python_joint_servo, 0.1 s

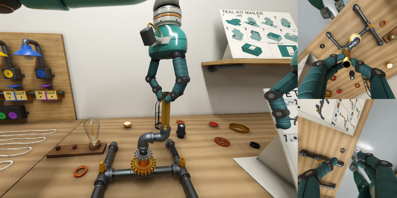R joints 90 66 -72 112 -82 88 23, 416 -190 223, 0 0 -100, -75 -67 0, 47, tips 0 -32 145, 12 31 147, -12 31 146. L joints 96 40 -68 87 97 -95 -46, 469 50 253, -2 -2 -100, 41 91 -3, 10, tips 0 15 144, 12 -13 146, -12 -12 146. Torso joints 487. Base. Head 14 15. Camera 199 23 314, 94 24 -25, 25 -97 0
right.servo_j([1.565, 1.150, -1.255, 1.951, -1.432, 1.539, 0.408])
right.gripper.move(0.047)
right.move_thumb(0.000, -0.032, 0.145)
right.move_index(0.012, 0.031, 0.147)
right.move_middle(-0.012, 0.031, 0.146)
left.servo_j([1.672, 0.693, -1.182, 1.520, 1.689, -1.667, -0.804])
left.gripper.move(0.010)
left.move_thumb(0.000, 0.015, 0.144)
left.move_index(0.012, -0.013, 0.146)
left.move_middle(-0.012, -0.012, 0.146)
torso.move(0.487)
base.move(0.000, 0.000, 0.000)
head.move(0.250, 0.254)

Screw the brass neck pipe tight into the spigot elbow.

right.servo_j([1.563, 1.149, -1.256, 1.950, -1.432, 1.538, 0.407])
right.gripper.move(0.046)
left.servo_j([1.674, 0.682, -1.184, 1.508, 1.681, -1.678, -1.241])
left.gripper.move(0.000)
left.move_thumb(0.000, -0.001, 0.137)
left.move_index(0.012, -0.001, 0.140)
left.move_middle(-0.012, 0.001, 0.140)
